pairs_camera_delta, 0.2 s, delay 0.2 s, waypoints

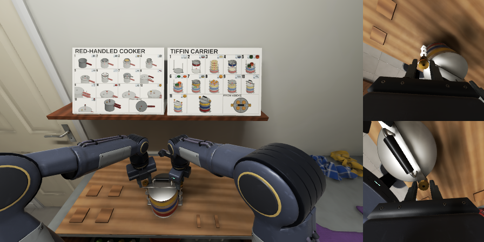R -7 280 589, 0 86 51, 40 -47 79, 32. L -165 278 590, 0 86 51, 90 -22 38, 32. Base. Head 0 31. Camera 723, 0 -86 -51

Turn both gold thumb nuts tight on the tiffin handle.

R: position x=+1 y=+0 z=-1 rotation rx=-0.1 ry=-38.8 rz=-23.3 | L: position x=+0 y=+0 z=+0 rotation rx=+0.0 ry=-39.0 rz=-22.9 | base forward=+0 left=+0 turn_left=+0.0 | head pan=-0.2 tilt=+0.1
